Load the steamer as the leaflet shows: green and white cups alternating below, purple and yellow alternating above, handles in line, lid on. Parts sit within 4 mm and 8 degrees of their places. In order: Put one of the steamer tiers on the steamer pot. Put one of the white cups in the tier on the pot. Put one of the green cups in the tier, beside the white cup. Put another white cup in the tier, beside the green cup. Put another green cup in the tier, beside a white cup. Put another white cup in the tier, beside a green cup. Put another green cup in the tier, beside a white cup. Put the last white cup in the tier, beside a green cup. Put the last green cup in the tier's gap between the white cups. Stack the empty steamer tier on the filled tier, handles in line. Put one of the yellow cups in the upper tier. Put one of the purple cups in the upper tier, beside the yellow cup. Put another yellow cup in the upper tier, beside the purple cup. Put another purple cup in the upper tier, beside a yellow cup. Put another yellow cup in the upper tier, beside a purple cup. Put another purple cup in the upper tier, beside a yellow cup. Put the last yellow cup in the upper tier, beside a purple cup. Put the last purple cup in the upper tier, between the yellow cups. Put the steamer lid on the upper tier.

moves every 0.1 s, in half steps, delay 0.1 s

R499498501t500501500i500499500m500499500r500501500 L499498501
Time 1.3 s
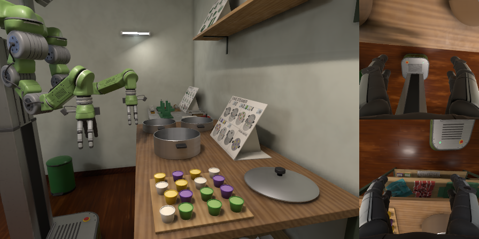C512 R407559452500600500473500596126t518426647i518574647m482574647r482426647e341524480 L431559544500600500527500404126t518574647i518426647m482426647r482574647e358511564

Rt500500499i500498500m500498500r500502500
Rt500514505i500485505m500485505r500515505
Rt500516504i500485504m500485504r500515504 L496500501
R496498501t500514504i500485504m500485504r500515504
Rt500507501i500490502m500484503r500516503
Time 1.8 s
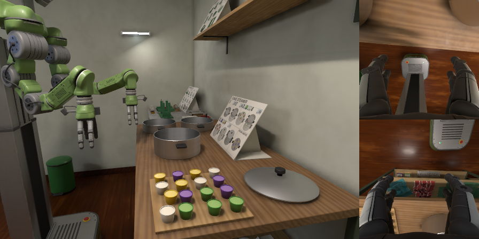C512 R407559452500600500473500596101t518442651i518559651m482559651r482441651e341524480 L431559544500600500527500404126t518574647i518426647m482426647r482574647e358511564

Rt500506501i500492501m500484502r500516502
Rt500506500i500494500m500484501r500516501
Rt500506499i500496499m500484500r500516500
Rt500506499i500496499m500484499r500516499
Rt500508499i500495500m500485499r500515499
